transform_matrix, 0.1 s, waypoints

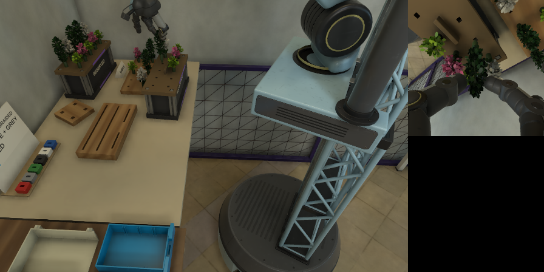R 669 -32 1071, -6 -33 -94, 96 -28 4, 22, tips 0 -24 175, 30 98 175, 0 21 177, -30 95 177. Base. Camera 10 777 1521, 35 -62 -70, -87 -49 0
matrix: 0.279 0.958 -0.065 0.669 0.899 -0.284 -0.335 -0.032 -0.339 0.035 -0.940 1.071; gripper: 0.022; thumb: 0.000 -0.024 0.175; index: 0.030 0.098 0.175; middle: 0.000 0.021 0.177; ring: -0.030 0.095 0.177
base: 0.000 0.000 0.000

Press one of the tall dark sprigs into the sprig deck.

matrix: 0.278 0.958 -0.066 0.669 0.901 -0.283 -0.330 -0.033 -0.334 0.032 -0.942 1.066; gripper: 0.008; thumb: 0.000 -0.011 0.169; index: 0.030 0.098 0.176; middle: 0.000 0.001 0.168; ring: -0.030 0.094 0.177
base: 0.001 0.000 0.000
